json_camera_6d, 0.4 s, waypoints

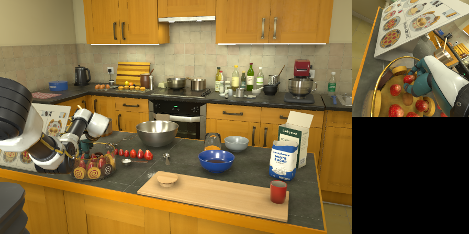R -400 177 1316, -10 93 36, -66 -33 68, 13, tips 15 27 124, 15 65 125, 7 45 63, -10 42 56, -22 41 51. Base. Camera 557, -1 -97 -25
{"arm": {"position": [-0.400, 0.177, 1.316], "rotation": [-0.749, 0.172, -0.640, -0.656, -0.334, 0.677], "gripper": 0.013, "thumb": [0.015, 0.027, 0.124], "index": [0.015, 0.065, 0.125], "middle": [0.007, 0.045, 0.063], "ring": [-0.010, 0.042, 0.056], "little": [-0.022, 0.041, 0.051]}, "base": [0.000, 0.000, 0.000]}

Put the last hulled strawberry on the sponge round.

{"arm": {"position": [-0.399, 0.184, 1.319], "rotation": [-0.758, 0.175, -0.629, -0.646, -0.334, 0.686], "gripper": 0.000, "thumb": [0.015, 0.035, 0.122], "index": [0.016, 0.057, 0.123], "middle": [0.007, 0.045, 0.063], "ring": [-0.010, 0.042, 0.056], "little": [-0.021, 0.041, 0.051]}, "base": [0.000, 0.000, 0.000]}
